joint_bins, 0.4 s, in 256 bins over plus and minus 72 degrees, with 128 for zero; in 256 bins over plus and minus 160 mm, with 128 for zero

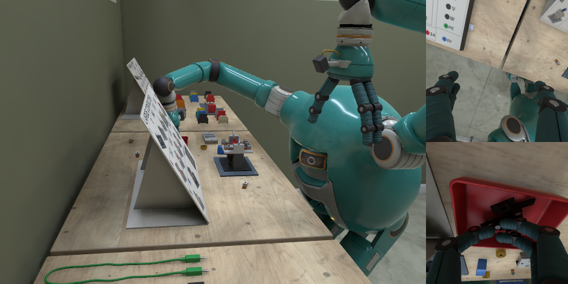R joints 129 92 -98 102 113 -94 134, 454 -358 19, -24 0 -97, -16 -99 4, 4, tips 0 -12 130, 12 12 131, -12 6 130. L joints 35 140 22 96 -38 104 -59, 374 315 275, 0 0 -100, 0 -100 0, 126, tips 0 75 145, 12 -74 147, -12 -74 147. Torso joints 345. Base. Camera 862 768 443, -42 -85 -32, -90 43 3

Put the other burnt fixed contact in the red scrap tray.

128 128 128 128 128 128 127 12 128 124 130 128 134 130 128 129 128 128 128 128 128 128 128 128 255 128 128 128 128 128 128 128 128 128 128 128 128 128
